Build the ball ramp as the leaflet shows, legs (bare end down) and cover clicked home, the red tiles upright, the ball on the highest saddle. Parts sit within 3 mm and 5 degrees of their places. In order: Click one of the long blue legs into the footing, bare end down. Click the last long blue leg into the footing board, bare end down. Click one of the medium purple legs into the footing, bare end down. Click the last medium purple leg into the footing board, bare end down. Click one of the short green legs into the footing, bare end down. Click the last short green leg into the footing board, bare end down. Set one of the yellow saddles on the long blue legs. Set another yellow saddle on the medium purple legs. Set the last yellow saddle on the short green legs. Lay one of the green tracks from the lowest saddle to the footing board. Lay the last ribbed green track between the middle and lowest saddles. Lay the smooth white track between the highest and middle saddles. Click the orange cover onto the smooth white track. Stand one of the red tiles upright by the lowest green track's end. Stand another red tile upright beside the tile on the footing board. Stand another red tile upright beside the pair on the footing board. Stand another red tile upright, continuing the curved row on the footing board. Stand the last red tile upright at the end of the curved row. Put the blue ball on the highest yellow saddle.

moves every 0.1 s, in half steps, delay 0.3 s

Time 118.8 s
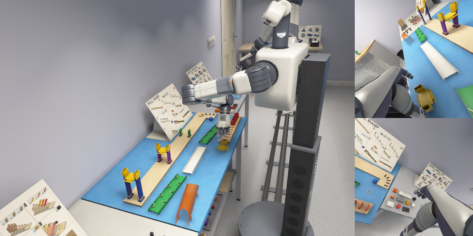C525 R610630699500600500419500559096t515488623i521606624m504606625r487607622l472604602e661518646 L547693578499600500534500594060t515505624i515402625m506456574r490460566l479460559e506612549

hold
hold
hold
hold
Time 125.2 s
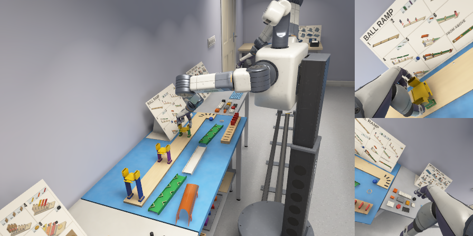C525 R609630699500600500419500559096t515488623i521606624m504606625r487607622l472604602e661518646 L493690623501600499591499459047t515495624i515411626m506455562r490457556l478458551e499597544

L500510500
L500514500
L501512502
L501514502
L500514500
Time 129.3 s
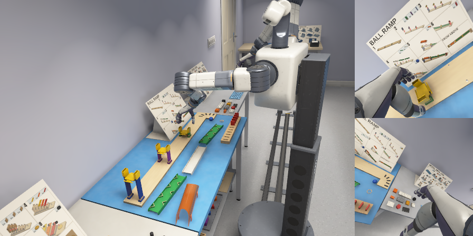C525 R609630699500600500419500559096t515488623i521606624m504606625r487607622l472604602e661518646 L500683624501600501590499457074t515497624i520408625m504407625r488407621l472406607e498593543

L613538506509512495500t500501500m500503500
L602550505507512496500
L585560502505510496500t500504500
L559562502503506497500
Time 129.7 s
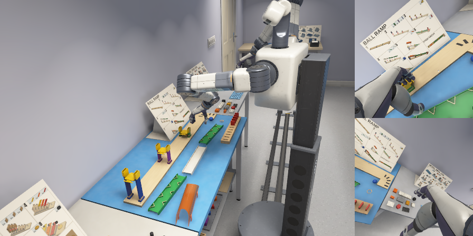C525 R609630699500600500419500559096t515488623i521606624m504606625r487607622l472604602e661518646 L522687625504600507586500450066t515491624i520411625m504409625r488411622l472409609e501597547

L532554500
L511536501502502499500
hold
hold
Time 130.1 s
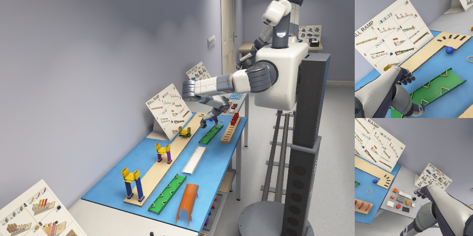C525 R610630699500600500419500559096t515488623i521606624m504606625r487607622l472604602e661518646 L538699626506599510583500445067t515494624i520412625m504412625r488411622l472409609e507608553

hold
hold
hold
hold
hold
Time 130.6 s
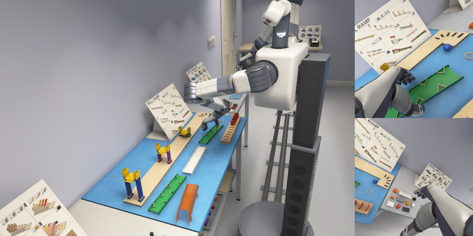C525 R609630699500600500419500559096t515488623i521606624m504606625r487607622l472604602e661518646 L538702626507599510583500444067t515494624i520412625m504412625r488411622l472409609e508611553

L500516500
L500530500
L500534500
L498526501500500500500
L500516500
hold
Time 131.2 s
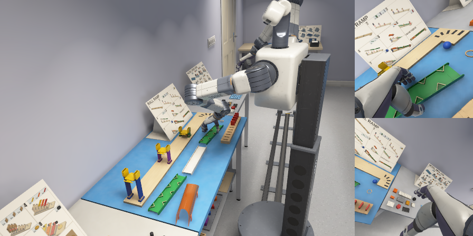C525 R609630699500600500419500559096t515488623i521606624m504606625r487607622l472604602e661518646 L538706625507599510583500444067t515494624i520412625m504412625r488411622l472409609e509613554

hold
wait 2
L500502500t500495500i501504500m500505500r500505500l501505501
Ll501506500
Li500505500m500505500r500505500l500505500
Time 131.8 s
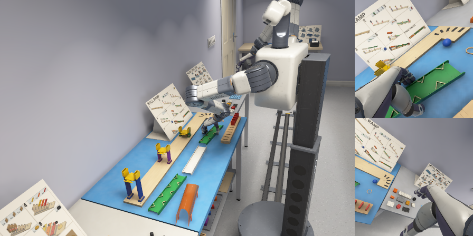C525 R609630699500600500419500559096t515488623i521606624m504606625r487607622l472604602e661518646 L538708626507599510583500444067t515494624i520412625m504412625r488411622l472409609e510615554

Lt500496500i500505500m500505500r500505500l500504500
Lt500496500i500505500m500505500r500505500l500505500
Lt500496500i500505500m500505500r500505500l500505500
Lt500496500i500505500m500505500r500505500l500504500
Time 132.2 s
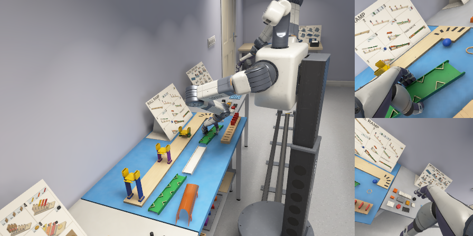C525 R609630699500600500419500559096t515488623i521606624m504606625r487607622l472604602e661518646 L538709626507599510583500444058t515490624i521417625m504417625r488416622l473416609e510615554

Lt500499500i500501500m500501500r500505500l500504500
Lt501488498i500505499m500502499
L500498500t501475496i500510499m500504499
L500484500t502468493i499515497m500507498r500504499
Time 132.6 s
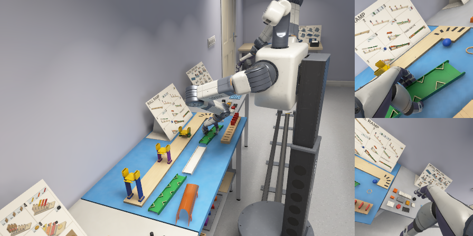C525 R609630699500600500419500559096t515488623i521606624m504606625r487607622l472604602e661518646 L538709626507599510583500444051t515488625i521421626m504422626r488423622l473421609e510615554

L497466503t501470493m500508498
L486444517500498500500t501470493i499518497m500511498l500502500
L476430531498496501500i500518497
L462422552498494501500m501510498
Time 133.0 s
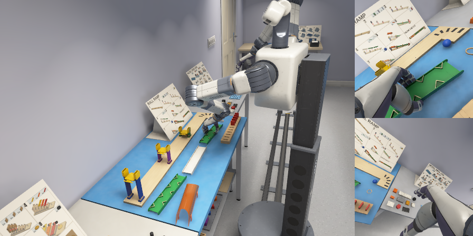C525 R609630699500600500419500559096t515488623i521606624m504606625r487607622l472604602e661518646 L538707626507599510583500444048t516485624i521421625m504422625r488423622l473424609e510615554

L452426566498494501500
L443434577498492501500
L438444583498492501500
L435458586498492501500
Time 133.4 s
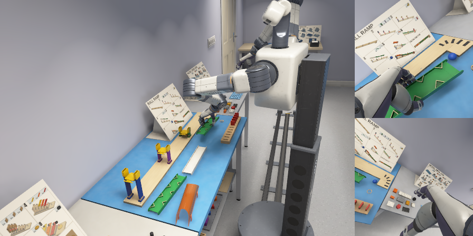C525 R609630699500600500419500559096t515488623i521606624m504606625r487607622l472604602e661518646 L532693633506599510585500447048t516485624i521422625m504422625r488423621l473426609e508606555

L436476588498492501500t500469492e534516535
L441502580498492501500e543554530
L451528564500492500500e549570529
L465554543501494502500e553576523
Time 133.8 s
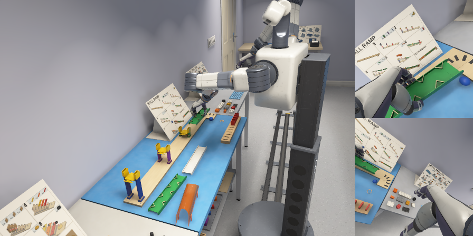C525 R609630699500600500419500559096t515488623i521606624m504606625r487607622l472604602e661518646 L520683650506600508587499451048t516485624i521422625m504422625r488423621l473426609e511600561

L479568526e554574518
L491568511501498502500e548558512
L497550503e532536509
L500528500
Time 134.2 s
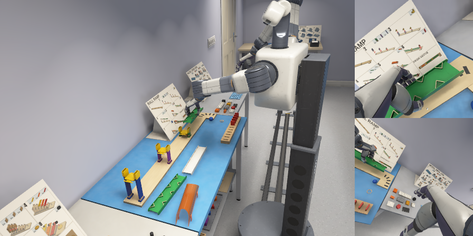C525 R609630699500600500419500559096t515488623i521606624m504606625r487607622l472604602e661518646 L511689662506600507589498455048t516485624i521422625m504422625r488423621l473426609e520611568

hold
hold
Lt499469493
hold
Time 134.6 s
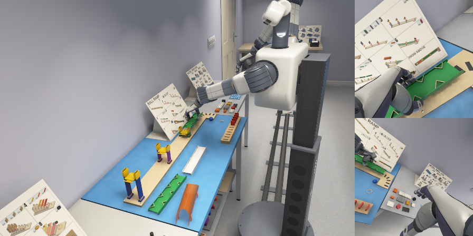C525 R609630699500600500419500559096t515488623i521606624m504606625r487607622l472604602e661518646 L510698663505600507590499456048t516485624i521422625m504422625r488423621l473426609e527620569

hold
hold
L500500500501502502500
L500502500501506502500
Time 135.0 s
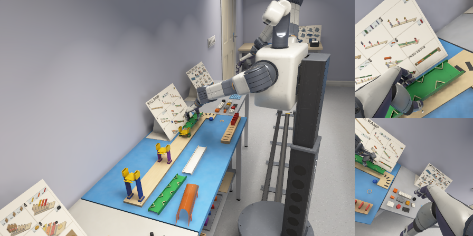C525 R609630699500600500419500559096t515488623i521606624m504606625r487607622l472604602e661518646 L510698662505600508590499456048t515485625i521422625m504422625r488423621l473426609e527620569

L497506497e497514490
L496510493e499520490
L497514490
L500512494
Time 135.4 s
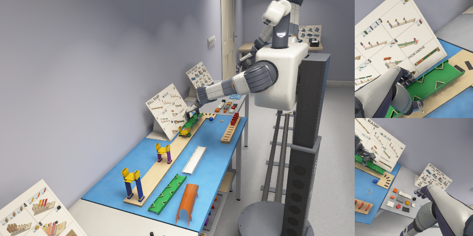C525 R609630699500600500419500559096t515488623i521606624m504606625r487607622l472604602e661518646 L510698662504600508589500454048t515486625i521422625m504422625r488423621l473426609e527620569

L499510496
L496508499498502501500
L497510499
L501510497498500501500
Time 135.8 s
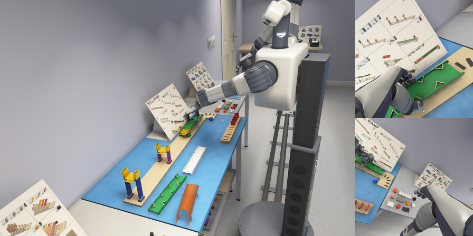C525 R609630699500600500419500559096t515488623i521606624m504606625r487607622l472604602e661518646 L509700661504600508588500453048t515486625i521422625m504422625r488423621l473425609e527623567

L501510497498498501500
L502508499497498503500
L500508500
L498510501498502501500
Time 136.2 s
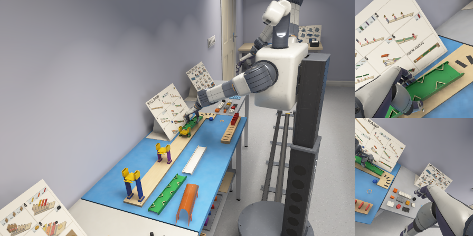C525 R609630699500600500419500559096t515488623i521606624m504606625r487607622l472604602e661518646 L509702661504600506588500453048t515486625i521422625m504423625r488423621l473425609e528623568

hold
L499510498500500500500
L499510498500498500500t501469492m500509498l499502500
hold
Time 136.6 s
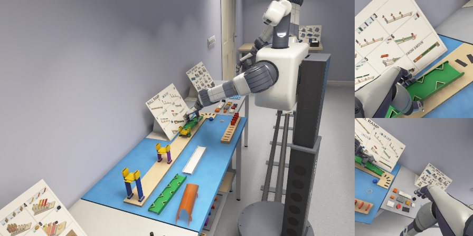C525 R610630699500600500419500559096t515488623i521606624m504606625r487607622l472604602e661518646 L509702661502600504588500453048t515486625i521422625m504423625r488423621l473425609e530623569

hold
hold
hold
L500496500503500497500
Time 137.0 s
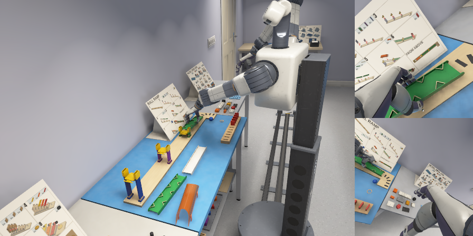C525 R610630699500600500419500559096t515488623i521606624m504606625r487607622l472604602e661518646 L509702661502600504588500453048t515486624i521422625m504423625r488423621l472425609e530623570

L501482502505500496500
L502474506506500498500
L502476508504498499500
L504484507
hold
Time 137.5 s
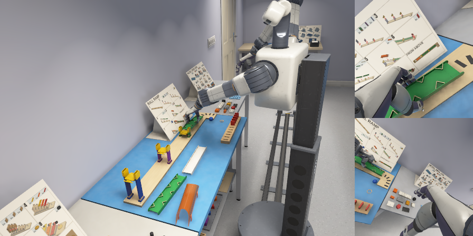C525 R609630699500600500419500559096t515488623i521606624m504606625r487607622l472604602e661518646 L509701661504600506588500453048t515486624i521422625m504423625r488423621l472426609e528623568

hold
hold
hold
hold
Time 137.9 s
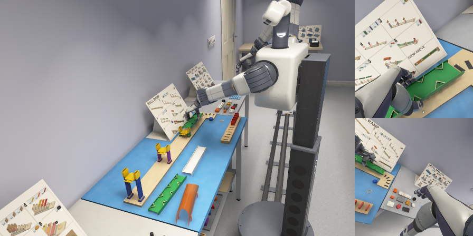C525 R610630699500600500419500559096t515488623i521606624m504606625r487607622l472604602e661518646 L510698662504600507589500454048t515486624i521422625m504423625r488423621l472426609e527621568

hold
hold
L497506497502500499500
L496510493
L497514490502498499500
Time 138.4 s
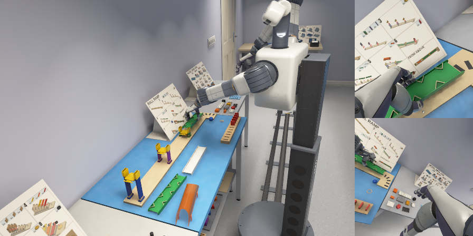C525 R609630699500600500419500559096t515488623i521606624m504606625r487607622l472604602e661518646 L510698662504600507589500454048t515486624i521422625m504423625r488423621l472426609e527621568

L500512494
L497510497500500500500
L496508499
L497508499498502501500
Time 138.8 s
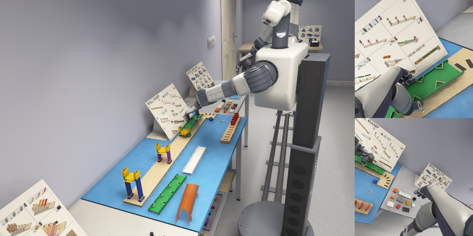C525 R609630699500600500419500559096t515488623i521606624m504606625r487607622l472604602e661518646 L509700661504600509589500454048t515486624i521422625m504423625r488423621l472426609e527622567

L502510499498500501500
L502510499496498501500
L502508499496498501500
L500506500496500501500
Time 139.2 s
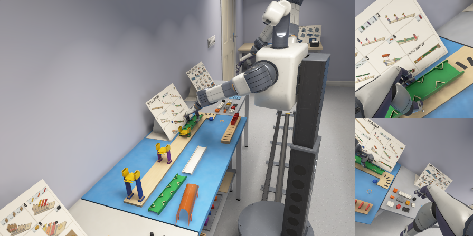C525 R609630699500600500419500559096t515488623i521606624m504606625r487607622l472604602e661518646 L509702661504600508589500453048t515486624i521422625m504423625r488423621l472426609e527623567

L498506501499502503500t500469492l501502500
hold
L500502500500500500500
hold
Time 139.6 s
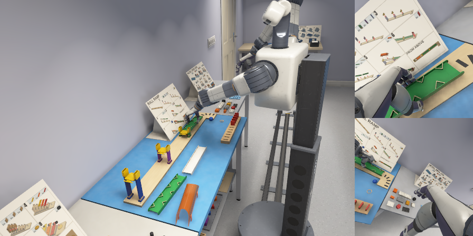C525 R610630699500600500419500559096t515488623i521606624m504606625r487607622l472604602e661518646 L509703661503600505589500454048t515486624i521422625m504423625r488423621l472426609e530624569

hold
hold
hold
hold
L500500500t499484498i500508499m500505499r500502500l500501500
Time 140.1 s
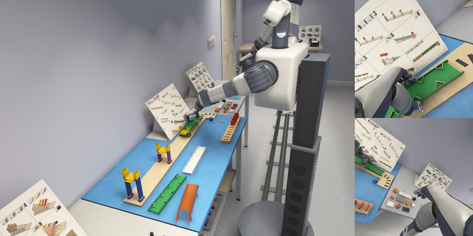C525 R609630699500600500419500559096t515488623i521606624m504606625r487607622l472604602e661518646 L509703661503600505589500454048t515486624i521422625m504423625r488423621l473426609e530624569

Lt499500500i500501500m500501500r500501500l500500501
Lt500502500i500498500m500498500r500498500l500498500
L500500500t500503500i500496500m500495500r500495500l500496500
Lt500509500i500489500m500489500r500491500l499486500
L500496500t500509500i500489500r500490500l500487500
L500482500t500505500i500495500l501492499
L499466496500498500500m500499500l500496499
